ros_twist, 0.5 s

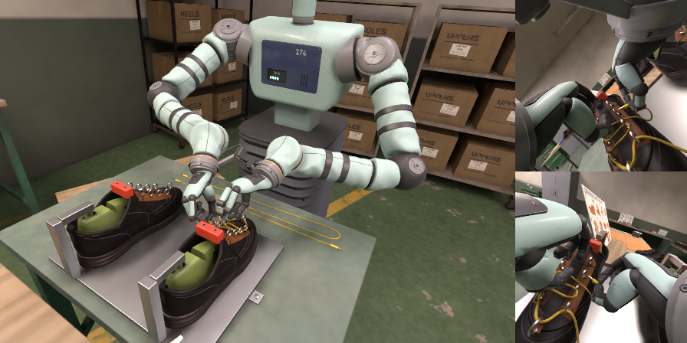R 572 63 91, 20 51 -84, 98 -7 19, 0, tips 14 32 90, 16 44 92, 5 37 53. L 565 104 119, 61 -8 -79, -78 9 -61, 5, tips 14 -27 90, 15 -53 91, 6 -36 62. Base. Camera 927 361 491, -76 -41 -50, -50 86 6

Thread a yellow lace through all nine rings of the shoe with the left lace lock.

right_twist: {linear: {x: 0.002, y: 0.010, z: 0.000}, angular: {x: -0.07, y: 0.00, z: -0.03}}
right_gripper: {position: 0.000}
right_thumb: {thumb_x: 0.000, thumb_y: 0.000, thumb_z: 0.000}
right_index: {index_x: 0.000, index_y: 0.000, index_z: 0.000}
right_middle: {middle_x: 0.000, middle_y: 0.000, middle_z: 0.000}
left_twist: {linear: {x: 0.006, y: -0.003, z: -0.011}, angular: {x: -0.01, y: -0.03, z: 0.01}}
left_gripper: {position: 0.005}
left_thumb: {thumb_x: 0.000, thumb_y: 0.000, thumb_z: 0.000}
left_index: {index_x: 0.000, index_y: 0.000, index_z: 0.000}
left_middle: {middle_x: 0.000, middle_y: 0.000, middle_z: 0.000}
cmd_vel: {linear: {x: 0.000, y: 0.000}, angular: {z: 0.000}}
